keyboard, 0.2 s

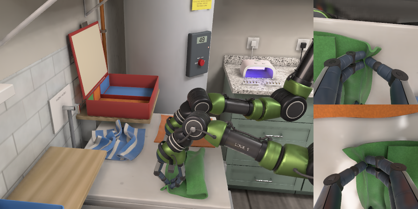R 79 611 873, -1 100 0, 99 1 -13, 0, tips 0 -7 142, 12 7 144, -12 7 145. L 49 611 708, -1 100 1, -99 -1 14, 0, tips 0 7 142, 12 -9 145, -12 -8 145. Base. Camera 628, 0 42 91, 100 -1 0

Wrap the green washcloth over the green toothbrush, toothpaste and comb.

R> r5 L> d1 r5
